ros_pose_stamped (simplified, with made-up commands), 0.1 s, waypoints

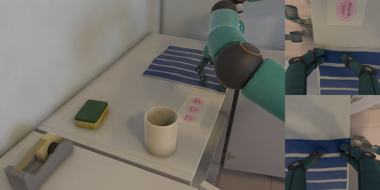R 502 -329 837, 0 0 -100, -100 3 0, 38, tips 0 -29 146, 12 26 147, -12 26 147. L 503 -87 837, 0 0 -100, 100 -3 0, 38, tips 0 28 146, 12 -27 146, -12 -27 147. Camera 379 724 1307, 36 -76 -55, -91 -42 -1
right_pose: {position: {x: 0.5020, y: -0.3290, z: 0.8371}, orientation: {x: 0.695, y: -0.719, z: -0.001, w: 0.001}}
right_gripper: {position: 0.0379}
right_thumb: {thumb_x: 0.0000, thumb_y: -0.0287, thumb_z: 0.1456}
right_index: {index_x: 0.0115, index_y: 0.0263, index_z: 0.1465}
right_middle: {middle_x: -0.0115, middle_y: 0.0262, middle_z: 0.1466}
left_pose: {position: {x: 0.5031, y: -0.0866, z: 0.8372}, orientation: {x: 0.717, y: 0.697, z: -0.002, w: 0.002}}
left_gripper: {position: 0.0379}
left_thumb: {thumb_x: 0.0000, thumb_y: 0.0281, thumb_z: 0.1458}
left_index: {index_x: 0.0115, index_y: -0.0270, index_z: 0.1465}
left_middle: {middle_x: -0.0115, middle_y: -0.0269, middle_z: 0.1465}

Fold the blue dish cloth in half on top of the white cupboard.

right_pose: {position: {x: 0.5006, y: -0.3303, z: 0.8336}, orientation: {x: 0.694, y: -0.720, z: -0.004, w: 0.004}}
right_gripper: {position: 0.0404}
right_thumb: {thumb_x: 0.0000, thumb_y: -0.0269, thumb_z: 0.1456}
right_index: {index_x: 0.0115, index_y: 0.0304, index_z: 0.1475}
right_middle: {middle_x: -0.0115, middle_y: 0.0288, middle_z: 0.1475}
left_pose: {position: {x: 0.5023, y: -0.0868, z: 0.8342}, orientation: {x: 0.720, y: 0.694, z: -0.002, w: 0.000}}
left_gripper: {position: 0.0401}
left_thumb: {thumb_x: 0.0000, thumb_y: 0.0286, thumb_z: 0.1456}
left_index: {index_x: 0.0115, index_y: -0.0282, index_z: 0.1472}
left_middle: {middle_x: -0.0115, middle_y: -0.0289, middle_z: 0.1471}
